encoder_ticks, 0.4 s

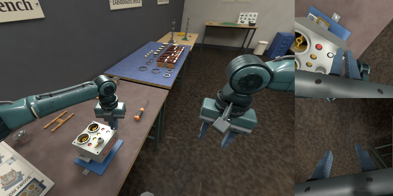R joints 112 54 -104 127 102 -85 -84, 351 -190 264, 0 1 -100, 43 90 1, 50. L joints 75 32 -82 87 78 -89 52, 506 144 140, 0 0 -100, -4 -100 0, 7. Torso joints 448. Base. Head 0 37. Camera 116 0 590, 80 0 -60, 0 -100 0
3322,2664,860,3498,3212,1085,1098,50,2905,2411,1114,3038,2931,1033,2637,7,448,0,0,2048,2047,2469

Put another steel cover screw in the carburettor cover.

3322,2664,860,3498,3212,1085,1098,50,2900,2411,1113,3038,2927,1036,2638,0,448,0,0,2048,2047,2469
